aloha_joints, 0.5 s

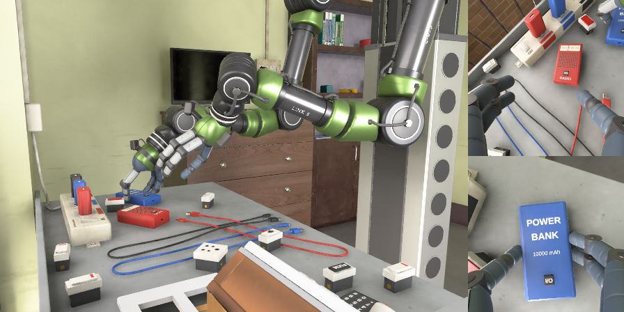R joints -6 9 86 -5 -49 149, 626 -224 745, 21 -38 -90, -87 -49 0, 56, tips 0 -36 145, 12 37 146, -12 37 146. L joints -13 8 104 37 -95 48, 587 26 853, 63 -25 -74, -65 -68 -33, 79, tips 0 49 146, 12 -48 147, -12 -47 147. Torso joints 578. Base. Camera 796 774 1003, -41 -90 -16, -91 42 0
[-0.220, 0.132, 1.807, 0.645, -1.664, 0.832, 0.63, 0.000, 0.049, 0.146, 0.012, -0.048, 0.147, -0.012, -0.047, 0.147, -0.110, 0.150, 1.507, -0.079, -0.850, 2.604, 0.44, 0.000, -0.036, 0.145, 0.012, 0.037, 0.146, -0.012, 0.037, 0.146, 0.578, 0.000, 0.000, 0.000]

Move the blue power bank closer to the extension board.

[-0.219, 0.132, 1.806, 0.647, -1.663, 0.830, 0.63, 0.000, 0.049, 0.146, 0.012, -0.048, 0.147, -0.012, -0.048, 0.147, -0.108, 0.148, 1.499, -0.082, -0.835, 2.608, 0.33, 0.000, -0.024, 0.143, 0.012, 0.026, 0.145, -0.012, 0.026, 0.145, 0.578, 0.000, 0.000, 0.000]
